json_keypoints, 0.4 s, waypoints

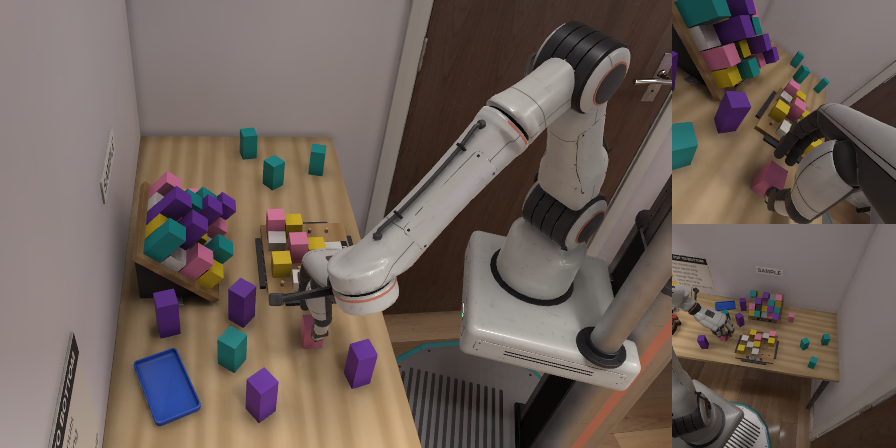R 460 247 69, 1 -4 -100, 36 -93 4, 46, tips 21 33 177, 34 100 178, 9 100 178, -15 58 93, -30 55 84. Base. Camera 381 932 892, 8 -75 -66, -97 -20 12
{"arm": {"points": [459.0, 251.6, 189.1, 448.5, 277.4, 67.8, 472.3, 216.4, 70.5], "thumb": [21.3, 32.8, 176.6], "index": [34.0, 99.7, 178.4], "middle": [8.8, 99.7, 177.6], "ring": [-14.6, 57.5, 93.4], "little": [-30.3, 55.3, 84.3]}, "base": [0.0, 0.0, 0.000]}

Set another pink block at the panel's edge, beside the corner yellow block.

{"arm": {"points": [459.1, 251.5, 175.8, 451.0, 271.9, 54.9, 470.1, 221.8, 57.0], "thumb": [21.4, 38.1, 176.6], "index": [34.0, 91.4, 178.4], "middle": [8.8, 94.5, 177.6], "ring": [-14.2, 57.5, 92.7], "little": [-29.9, 55.5, 84.4]}, "base": [-0.1, -0.1, 0.000]}
